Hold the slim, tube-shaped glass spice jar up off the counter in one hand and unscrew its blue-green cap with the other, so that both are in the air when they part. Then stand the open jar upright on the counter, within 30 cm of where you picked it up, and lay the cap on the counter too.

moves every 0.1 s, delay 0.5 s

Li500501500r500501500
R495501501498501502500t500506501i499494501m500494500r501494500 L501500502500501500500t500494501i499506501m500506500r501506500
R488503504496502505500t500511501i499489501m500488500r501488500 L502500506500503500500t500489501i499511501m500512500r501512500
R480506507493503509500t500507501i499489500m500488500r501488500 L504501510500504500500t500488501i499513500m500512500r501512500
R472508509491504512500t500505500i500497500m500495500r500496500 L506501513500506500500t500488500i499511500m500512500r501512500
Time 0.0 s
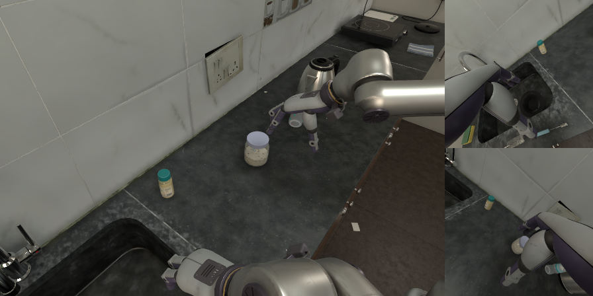C543 R544626388500600500421500562106t516488636i528615637m506616638r482616634 L494633294500600500578500437106t517512636i528385637m505384638r482384634

R467510510490504513500t500502500i500501500r500498500 L506501515500507500500t500496500i500501500m500501500r500505500
R466512511489504513500t500509501i500497501m500498500 L505501514500506500500t500481500i499509501m500506500r500505500
R466513512489504514500t500501500i500498500m500498500 L506501514500506500500t500497500i500504500m500504500
R465515512490505514500t500505500i500498500m500498500r500499500 L506501515500507500500t500489500i500506500m500505500
R465516512490505513500t500515500i500493500m500495500 L506501515500507500500t500506499i500499499m500501500
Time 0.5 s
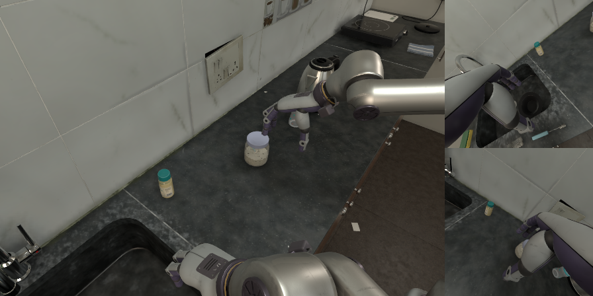C543 R537628389491599492424498564090t517497637i527603638m506604638r483604634 L495633297500600500575500434086t517500637i527399638m505397638r484397634

R464517511489504513500t500499500i500501500m500499500 L505502514500506499500
R464518512489505514500t500494499i500501499m500501500 L505501514501506500500
R465520512490505514500 L506501514501506500500i500499500
R466520510490505513500 L506501515500507500500
R467521510489505513500m500501500 L506501515500507500500
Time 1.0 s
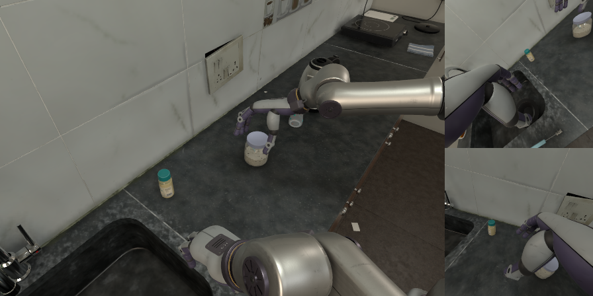C543 R516635394466590474430494571081t517504637i527602639m505602638r484603634 L498633305499600500566500425065t517487637i526406639m506404638r484403634

R468522509489504514500t500499500 L506501514500506500500
R470523508489504514500 L506501514500506500500
R472523506489504513500 L505501514500507499500
R474522505489504513500 L506501514500507499500
R476523504489505514500 L506501515500506500500
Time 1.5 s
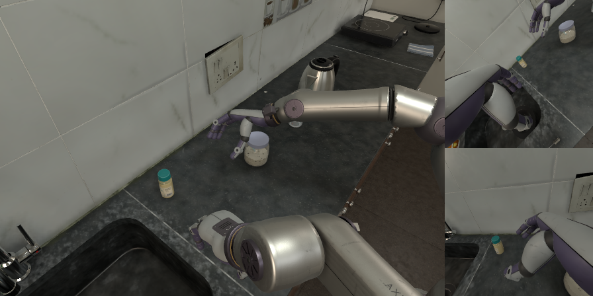C543 R496644399443573461438493578084t517501637i527601638m505602638r484603634 L501634313499600500556500417073t517493636i527404638m505404638r484403634

R479522502489505514500 L506500514500506500500
R483520501490504513500 L505502514500506500500
R488517499492503511500 L505501512501505500500
R492513499493502509500 L504500509501504500500
R495510499494502507500 L502500506500503500500
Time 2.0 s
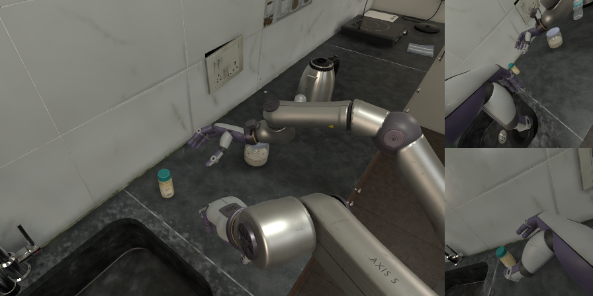C543 R480656403425547454446496584085t516501637i527601638m505602638r484603634 L505635321500600500546500411073t517493636i527404638m506404638r484403634

R498505499497501505500 L501500504500502500500
hold
hold
R500500500499500500500
hold
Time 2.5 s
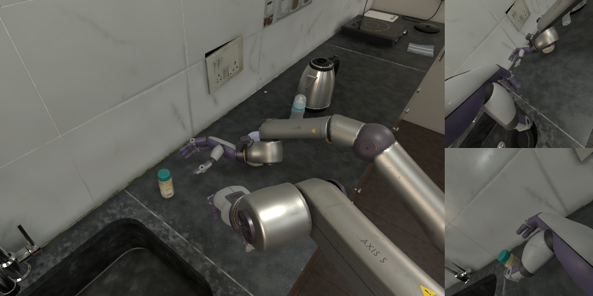C543 R472664403415524454452499588085t516501637i527601638m505602638r484603634 L507635327500600500537500407073t517493636i527404638m505404638r484403634

hold
R498501499t500501500i500498500
R491506496t500507500i499492500m500494500r501494500
R484512493t500513500i499488500m500488500r501489500
R480516491i499494500m500488500r501489500
